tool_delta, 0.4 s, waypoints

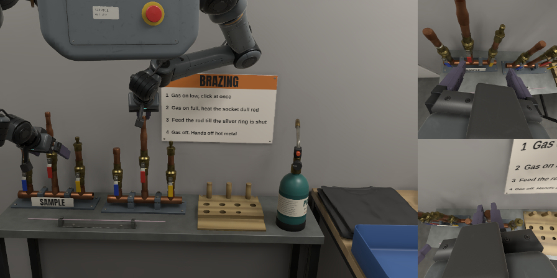R -213 359 1318, -14 63 76, 98 0 18, 18. L -496 466 1213, 14 62 77, 98 0 -18, 94. Base. Camera 1472, 1 32 95, 100 -3 0

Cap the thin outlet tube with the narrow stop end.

R487503510500496498482 L499500499500500500500 B500500500
